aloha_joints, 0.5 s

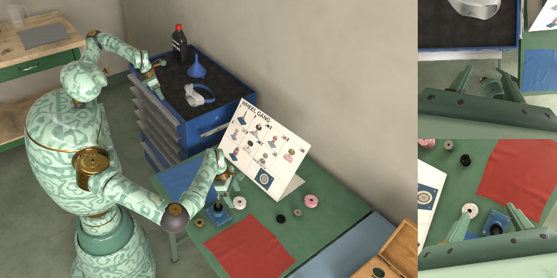R joints 84 52 -83 103 91 -106 -58, 548 -322 967, 32 -25 -91, -61 -79 0, 76. L joints -40 112 60 134 119 -93 -88, 407 280 1099, 33 -1 -94, 0 -100 1, 60. Torso joints 336. Base. Camera 169 -1062 2050, 25 69 -68, 94 -34 0
[-0.697, 1.955, 1.046, 2.339, 2.078, -1.628, -1.543, 0.55, 1.466, 0.915, -1.456, 1.793, 1.583, -1.844, -1.006, 0.69, 0.336, 0.000, 0.000, 0.000]

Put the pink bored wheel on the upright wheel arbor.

[-0.693, 1.954, 1.047, 2.339, 2.082, -1.631, -1.543, 0.55, 1.380, 0.820, -1.405, 1.314, 1.421, -1.438, -1.675, 0.69, 0.335, 0.000, 0.000, 0.000]
